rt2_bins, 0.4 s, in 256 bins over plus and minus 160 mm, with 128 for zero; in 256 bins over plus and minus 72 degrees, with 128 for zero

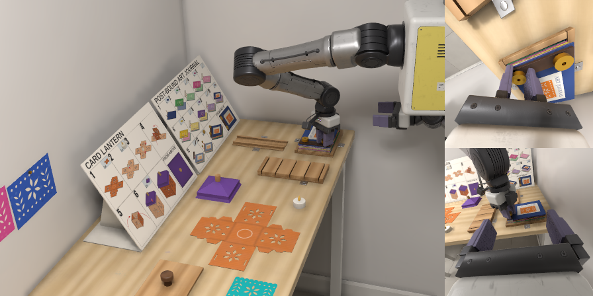R 309 182 965, 21 97 -6, 98 -21 0, 94. L 290 361 872, 0 0 -100, 74 67 0, 24. Base. Camera -1720 342 1937, 86 16 -47, 15 -99 -6

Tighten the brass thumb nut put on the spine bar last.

0 128 128 128 128 128 128 0 128 128 128 128 128 128 150 128 128 128
